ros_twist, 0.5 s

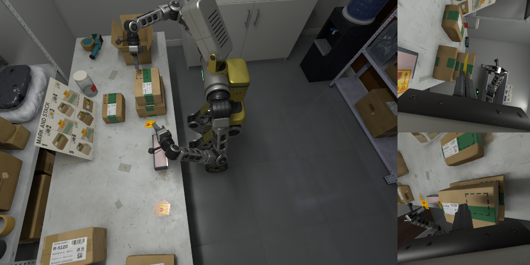R 479 -157 266, 3 51 -86, 11 -86 -50, 0. L 384 195 184, 46 -86 -20, 0 -23 97, 1. Base. Camera 222 758 1138, -7 -47 -88, -100 8 3

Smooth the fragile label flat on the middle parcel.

right_twist: {linear: {x: 0.000, y: 0.000, z: 0.000}, angular: {x: 0.00, y: 0.00, z: 0.00}}
right_gripper: {position: 0.000}
left_twist: {linear: {x: 0.076, y: -0.195, z: 0.109}, angular: {x: 0.07, y: 0.11, z: -0.05}}
left_gripper: {position: 0.000}
cmd_vel: {linear: {x: 0.000, y: 0.000}, angular: {z: 0.000}}
